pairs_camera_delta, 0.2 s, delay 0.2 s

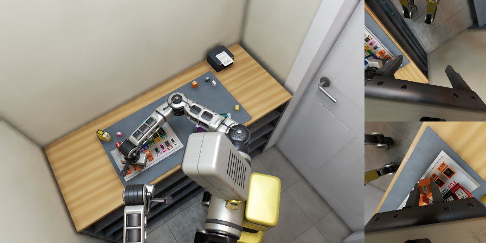R -209 212 1285, 6 47 88, -99 -10 12, 27. L -120 310 950, 6 48 88, -24 86 -45, 110. Base. Camera 1301, -6 -48 -88

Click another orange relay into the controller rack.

R: position x=-55 y=-4 z=+7 rotation rx=+2.0 ry=+17.4 rz=+32.2 grip=-9 | L: position x=+0 y=+0 z=+0 | base forward=+0 left=+0 turn_left=+0.0
